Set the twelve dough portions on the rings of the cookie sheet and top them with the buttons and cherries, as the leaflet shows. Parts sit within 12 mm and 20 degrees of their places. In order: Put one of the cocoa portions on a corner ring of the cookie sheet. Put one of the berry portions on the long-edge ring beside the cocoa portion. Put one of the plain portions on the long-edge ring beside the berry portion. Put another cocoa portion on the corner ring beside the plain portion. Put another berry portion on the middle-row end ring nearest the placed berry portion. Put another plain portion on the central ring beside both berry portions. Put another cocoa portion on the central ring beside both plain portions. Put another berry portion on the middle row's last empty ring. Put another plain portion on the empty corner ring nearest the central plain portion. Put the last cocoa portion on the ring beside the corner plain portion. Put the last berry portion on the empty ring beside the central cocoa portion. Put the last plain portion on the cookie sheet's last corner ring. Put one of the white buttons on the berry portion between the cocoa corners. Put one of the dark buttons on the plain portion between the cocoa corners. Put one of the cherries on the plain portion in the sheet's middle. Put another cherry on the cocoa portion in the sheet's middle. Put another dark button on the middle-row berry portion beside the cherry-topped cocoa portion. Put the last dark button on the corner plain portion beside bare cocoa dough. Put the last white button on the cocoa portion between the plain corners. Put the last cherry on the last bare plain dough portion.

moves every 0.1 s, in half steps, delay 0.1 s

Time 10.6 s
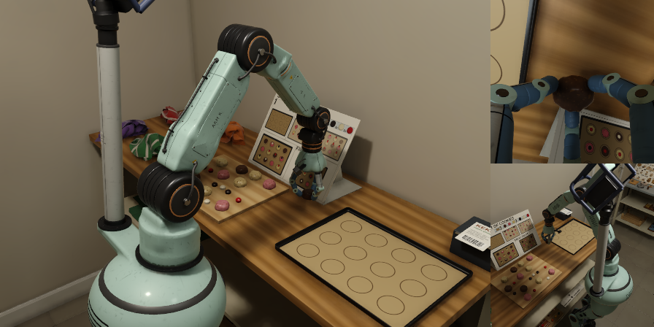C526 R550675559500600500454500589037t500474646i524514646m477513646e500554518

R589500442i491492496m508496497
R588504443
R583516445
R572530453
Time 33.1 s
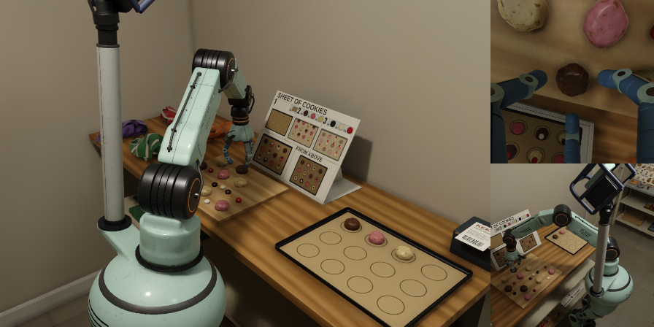C526 R491680630500600500455500589057t500464646i532518647m468518647e476575556

R502538501t500505500i496498500m505497500
R499526502t500505500i496498500m505497500
R500514500t500505500i496498500m505497500
Rt500505500i496498500m505497500
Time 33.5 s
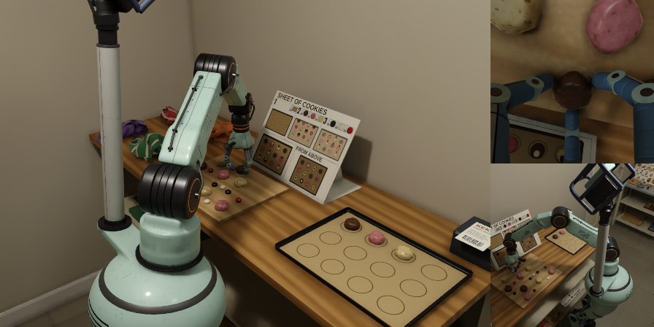C526 R491687631500600500455500589046t500469646i528516647m474515647e477578558

Rt500505500i496498500m505497500
Rt500501500i499499500m502499499
Rt500503498i494497498m506496497
Rt500507497i490494496m510494495
Rt500509497i488493495m512493495
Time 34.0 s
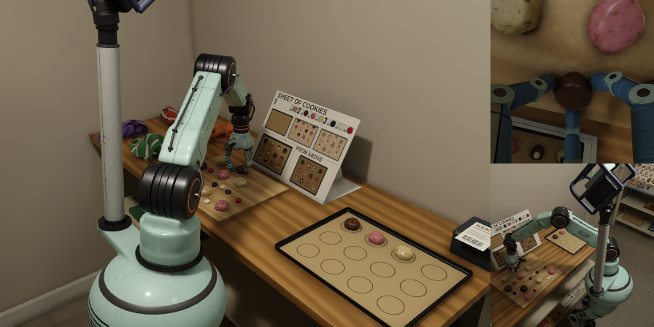C526 R491687631500600500455500589042t500471646i526515646m476514646e477578558

Ri489494496m511494496
R501494498
R507468492
R517444482
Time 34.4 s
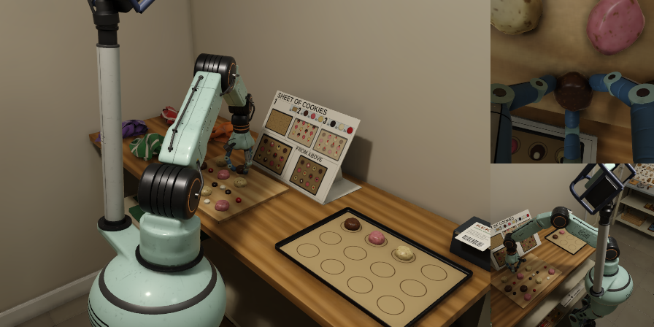C526 R491685630500600500455500589040t500472646i525514646m477514646e477576557

R537446457
R560462432
R571480420
R573492417
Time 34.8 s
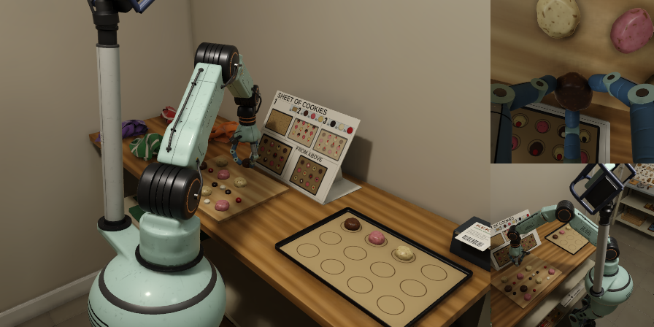C526 R501675619500600501455499589038t500473646i525514646m477513646e482565547

R572498419
R572500419
R574500415
R574500415
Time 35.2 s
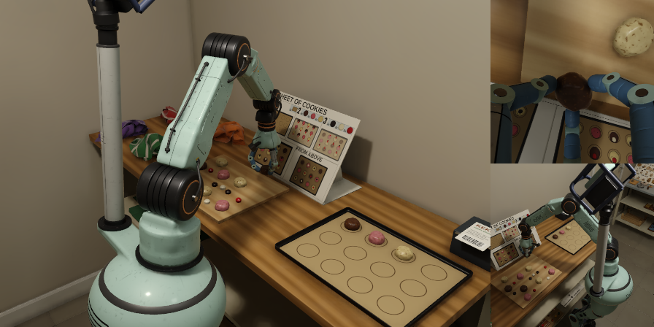C526 R517675601500600501455499589038t500473646i524514646m477513646e488559537

R574500415
R574500420
R575500418
R574500415
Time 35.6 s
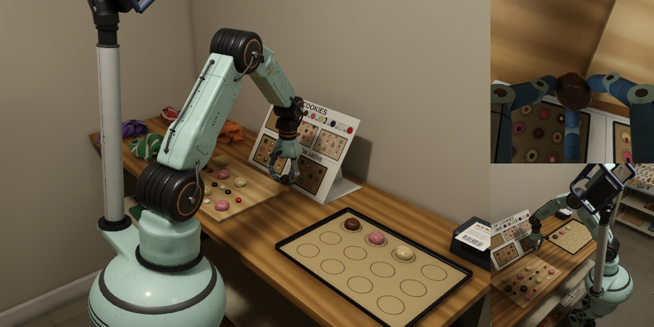C526 R536675581500600501454499589037t500473646i524513646m477513646e495556528

R573500417
R573500417
R573500417
R575500418
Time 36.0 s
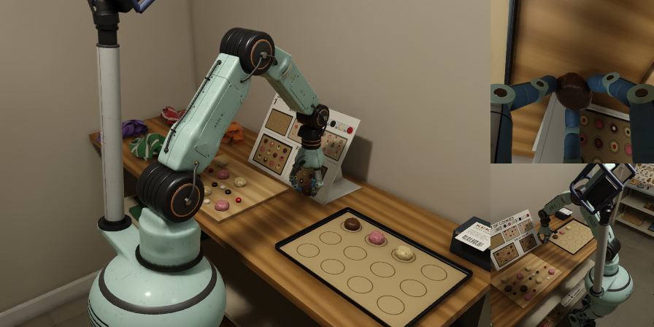C526 R550675565500600501454499589037t500473646i524513646m478513646e502555520

R576500416500500500500
R573500417
R573500417
R575500418
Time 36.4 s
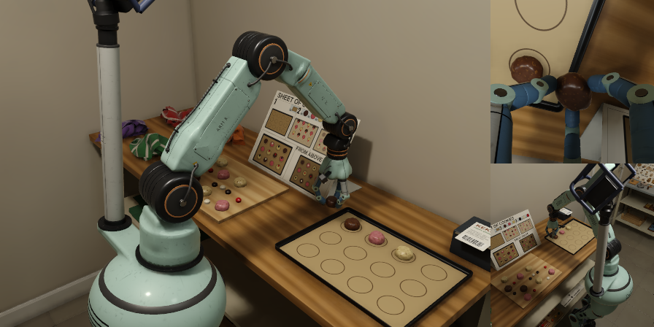C526 R566675546499600501454499589037t500473646i524513646m478513646e509557513

R574500415
R573502417
R575502418m508494497
R575502418
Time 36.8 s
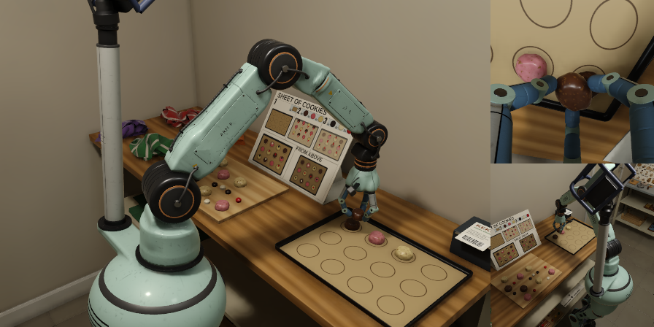C526 R582675528499600501454499589037t500473646i524513646m478513646e518562505

R574500415
R574500415
R574500415
R572502419
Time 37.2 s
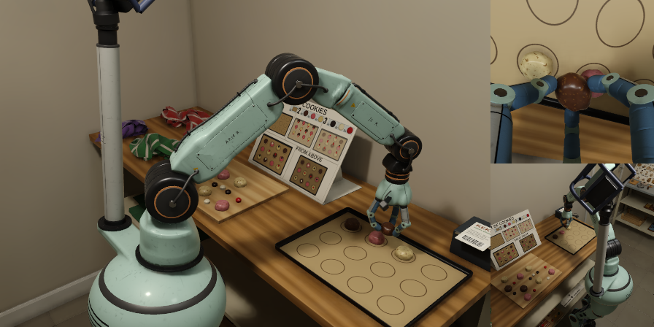C526 R599676509499600500454499589037t500473646i523513646m477513646e527569497

R571508420
R570520422
R559540434
R547558448
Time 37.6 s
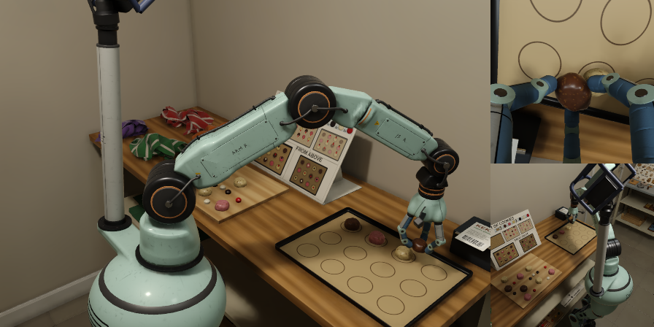C526 R615680490499600500454499589037t500473646i523513646m477513646e537583488

R524558472
R507548492
R500526500
hold
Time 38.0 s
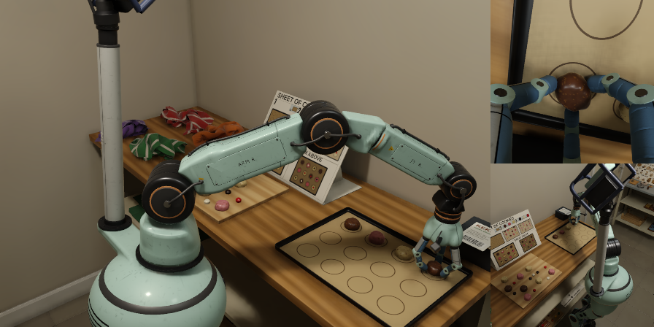C526 R619690487499600500454500589037t500473646i523513646m477513646e540591486

hold
Rt500505498i495496498m506496498
R500502500t500502499i498499499m502499499
Rt500499500i501501500m499500500
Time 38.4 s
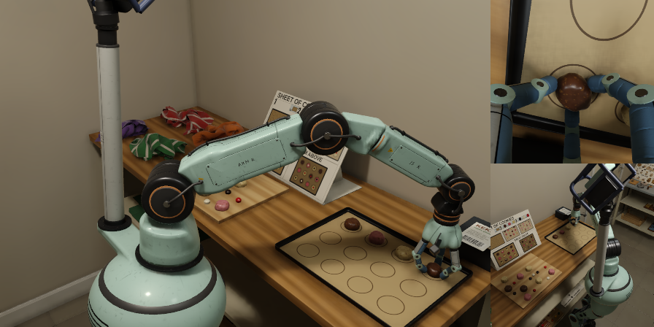C526 R619690487500600500454500589037t500474645i524514646m477513646e540590486

R499500502t500496500i502502500m497501500
R499488502t500495500i504502500m495502500
R496472503t500487500i510506500m488507500
R484448509t500490501i509505501m490506501
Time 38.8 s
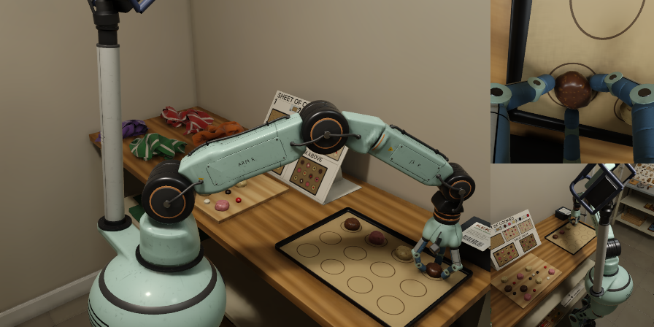C526 R619687487500600500455500589049t500467646i528516646m472515646e540589486

R467434518
R441444534m498502500
R419470547
R409486553
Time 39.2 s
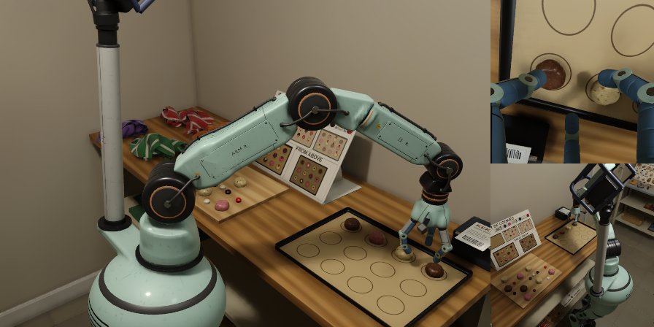C526 R607676494500600500455500589063t500460647i535520647m466520647e530572490

R407496554
R405498553
R406498551
R408500552
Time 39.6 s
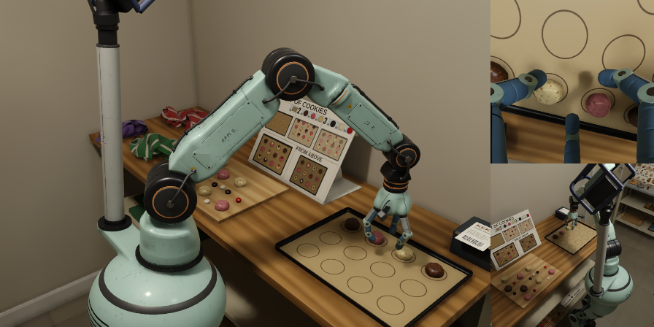C526 R583675507501600500455500589064t500460647i535520647m466520646e518559496

R407500554
R408498552
R408498552
R407500554
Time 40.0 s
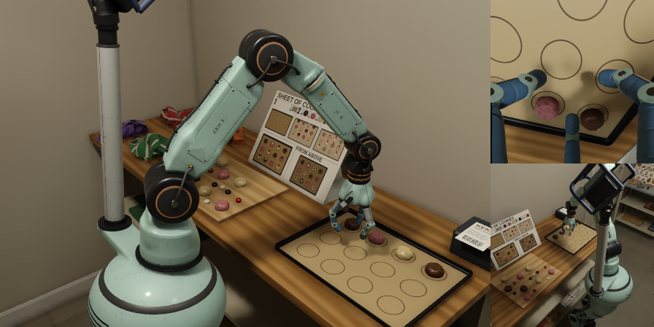C526 R563675518501600500454500589064t500460647i535520647m466520646e506551501

R407500554
R405500553
R405500553
R408498552
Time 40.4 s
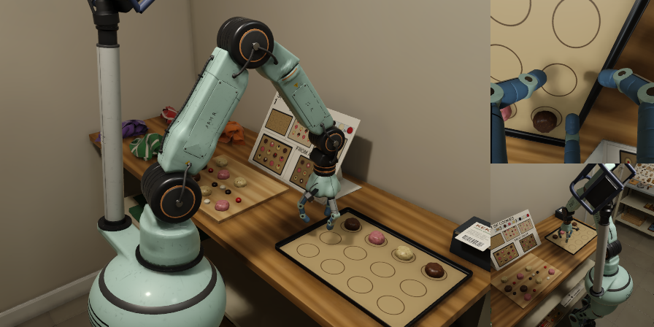C526 R545675529500600500455500589064t500460647i535520647m466520646e495545505

R408498552
R408500552
R407500554
R407500554
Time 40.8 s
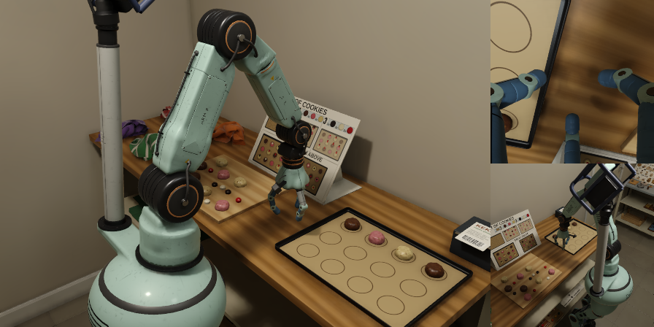C526 R524675540500600500455500589064t500460647i535520647m466520646e486542508

R408500552
R405500553499500502500
R408498555
R407500554
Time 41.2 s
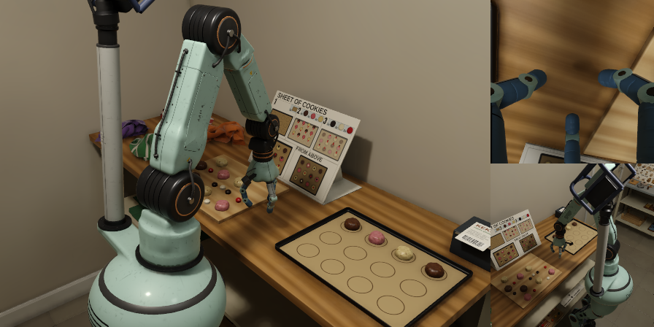C526 R503675551501600499455501589064t500460647i535520647m466520646e478540511

R408502552
R408504555
R411508554
R425516546
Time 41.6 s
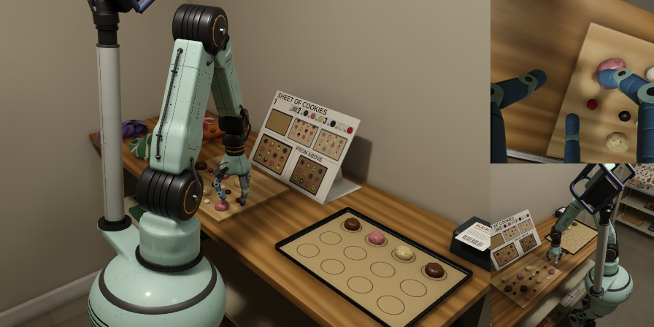C526 R483676563500600500455501589064t500460647i535520647m466520646e472541517

R446522532
R472516519
hold
hold
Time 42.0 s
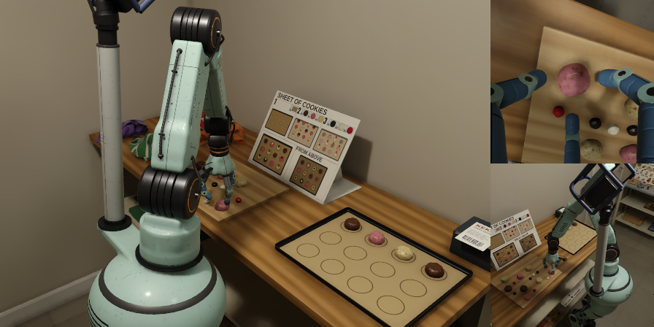C526 R476679567500600500455500589064t500460647i535520647m466520646e470543522

hold
R499518502t500505500i495497500m504498500
R499536502
R499538502t500505500m504498500
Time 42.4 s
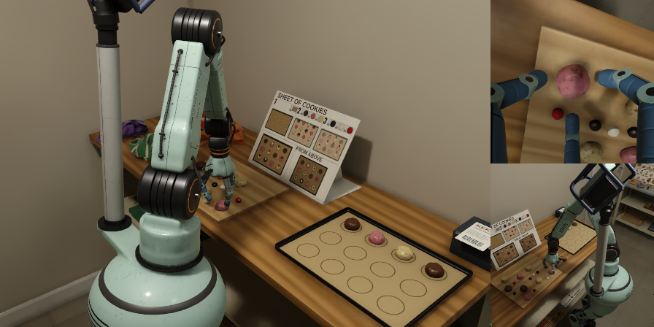C526 R476683567499600500455500589057t500464647i532518647m468519646e471545525

R502526501501500498500t500505500i495497500m504498500
R500512500t500505500i495497500m504497500
R498504499t500505500
Rt500505500i495497500m504498500
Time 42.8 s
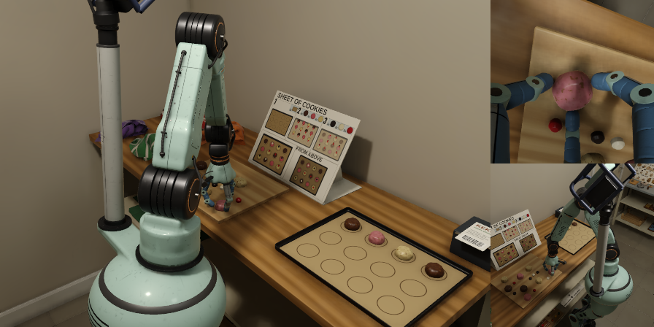C526 R476686567500600500455500589046t500469646i526515647m472516646e472546528

Rt500505500i495497500m504498500
Rt500499500i500499500m504498500
Rt500501500i498499499m500499500
Rt500505498i494496497m504497498
Rt500509497i489494496m508495497
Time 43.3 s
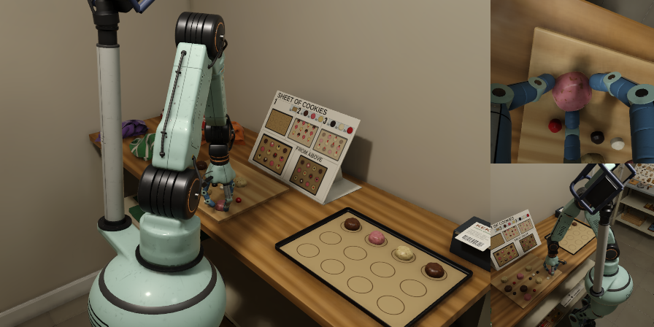C526 R476686567500600500455500589043t500471647i525515647m474515647e472546528

R503496499t500510496i487492495m511494496
R509470496
R521446491t500509497i489493496
R548446474
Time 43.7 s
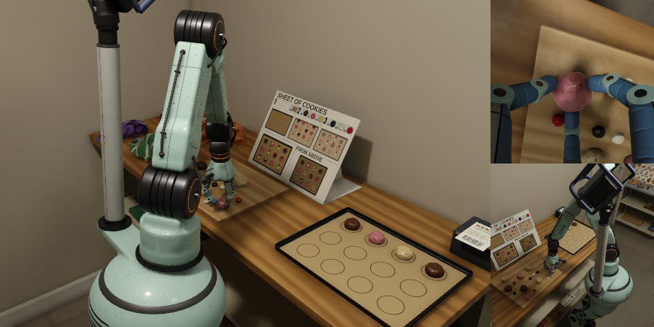C526 R478680566500600500455500589039t500473646i523514646m475514646e471543522

R577462460
R593480455
R597494453
R597498453500500500500
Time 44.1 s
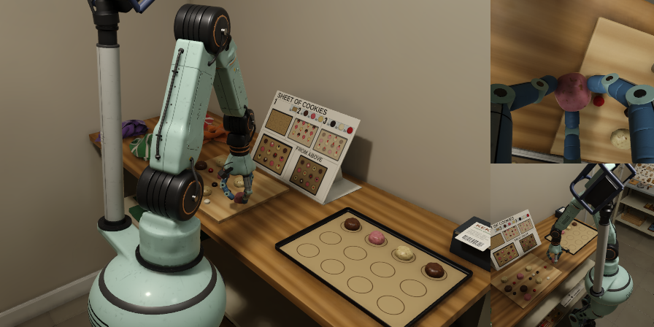C526 R497675557500600501455499589038t500473646i523514646m476514646e476540513

R597500453
R599502452
R599502452
R599500452
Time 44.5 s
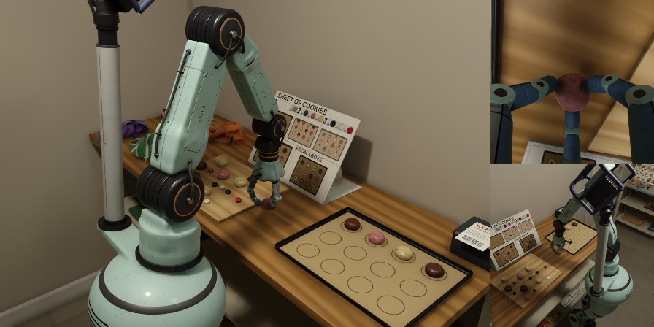C526 R521675545499600501455499589037t500474646i522513646m476514646e484542510

R599500452
R598502451
R599504452
R599510452
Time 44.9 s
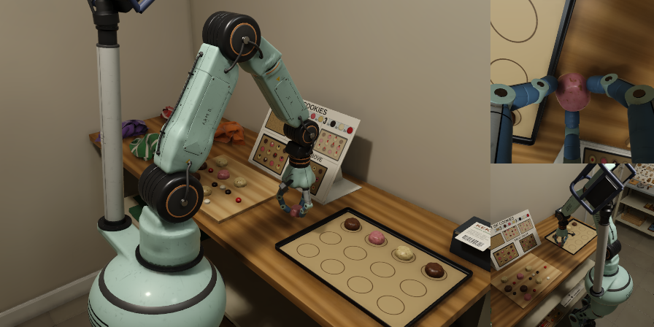C526 R539675536499600501455499589037t500474646i522513646m476513646e493545507

R594520453
R578540461
R558558473
R533558486
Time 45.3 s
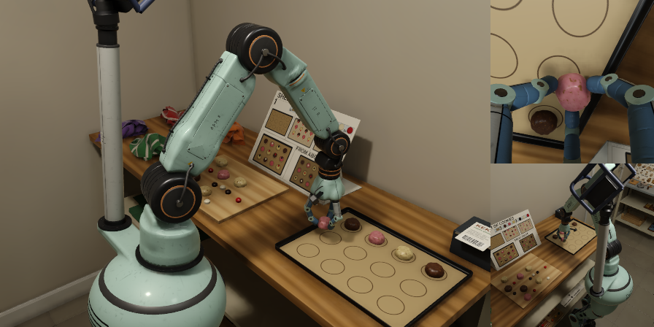C526 R556683527499600500454499589037t500474646i522513646m476513646e506553507

R512548495
R501528498
hold
hold
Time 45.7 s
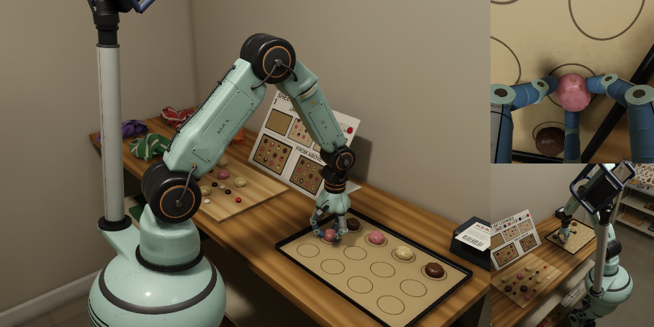C526 R558689527500600500455500589036t500474646i522513646m477513646e510556508

hold
R500504500t500503499i496497498m505498498
Rt500499500i499500500m500500501
Rt500498500i502501500m498501500
R500500500t500496500i503502500m496502500
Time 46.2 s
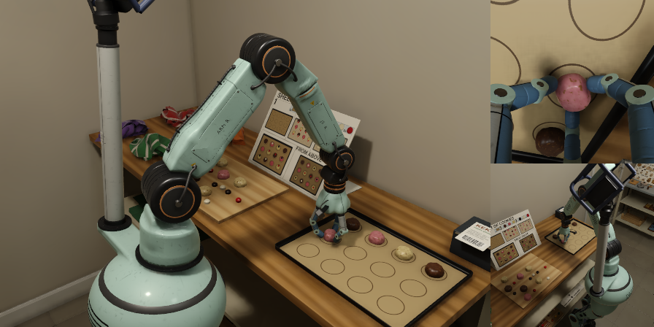C526 R558689527500600500454500589038t500473646i523514646m476514646e510556508

R500486500t500489500i510506500m491505500
R498470504t500486501i512507500m488507501
R488448514t500491501i509505500m492505501
R476436530i504502500m497502500
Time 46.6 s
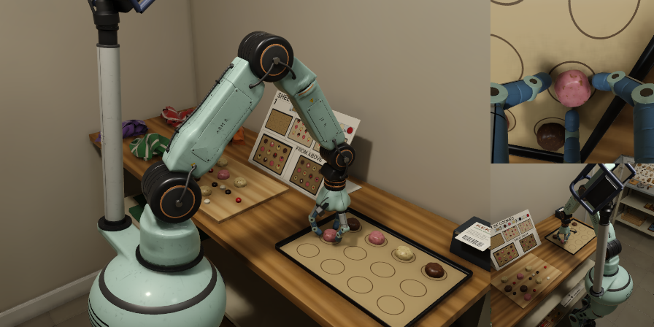C526 R557685527500600500455500589061t500461646i533519647m467519646e506553507

R457448554
R441470570
R432486579
R431496581
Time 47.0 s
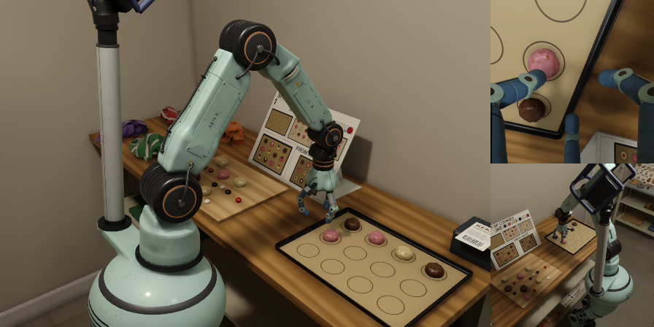C526 R547675540501600500455500589064t500460647i535520646m466520646e496548510

R431500581
R431500581
R430500582
R433500582
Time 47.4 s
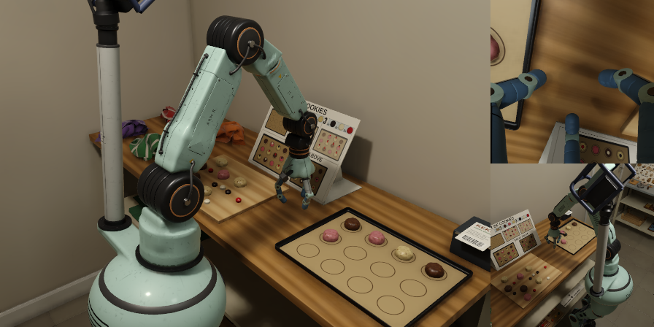C526 R531675557501600500455500589064t500460647i535520646m466520646e490547517

R433500580
R433500582
R431500581
R431502581
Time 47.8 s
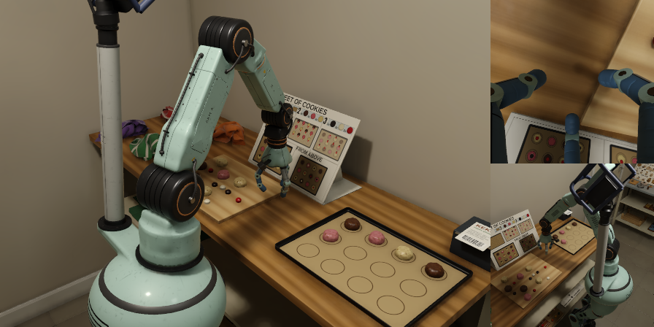C526 R516675575500600500455500589064t500460647i535520646m466520646e485549525

R433502580
R433502580
R433504582
R435508576
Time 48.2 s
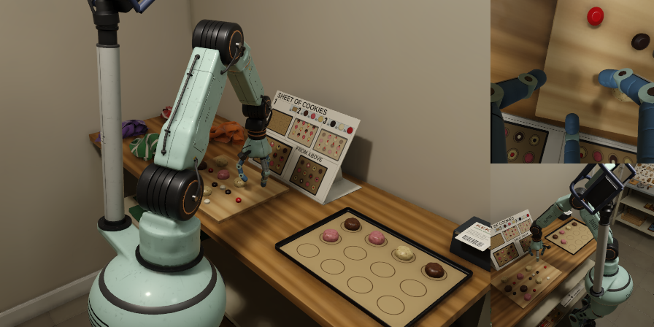C526 R501675593500600500455500589064t500460647i535520646m466520646e480554535

R445516563
R462520545
R480514523
R493506508500500500500
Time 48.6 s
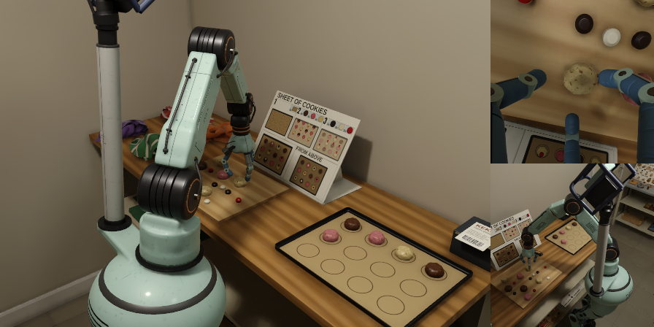C526 R491679605500600500455500589064t500460647i535520646m466520646e476558542

hold
hold
R500520500t500505500i496497500m504498500
R500538500
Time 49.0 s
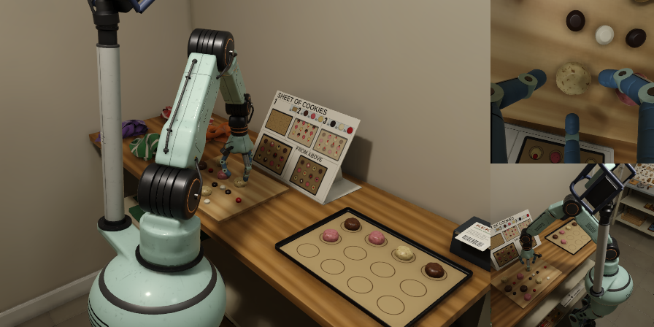C526 R490679606500600500455500589064t500460647i535520646m466520646e476559543

R500536500t500505500
R500524500t500505500i496498500m504498500
R500514500t500505500i496498500m504498500
Rt500505500i496498500
